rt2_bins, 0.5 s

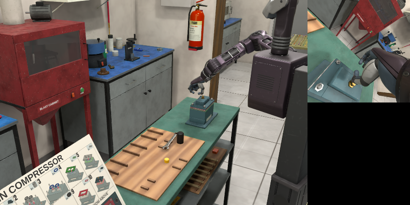R 538 -134 157, 1 -11 -99, 96 26 -2, 11, tips 15 23 91, 14 56 92, 5 37 63, -8 34 56, -18 33 50. Base. Camera -451 1106 775, 67 -63 -39, -68 -73 0

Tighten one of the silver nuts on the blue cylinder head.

0 135 108 127 135 131 202 218 128 128 128 128 128 128 128 128 128 128 128 128 128 128 128 128 128 128
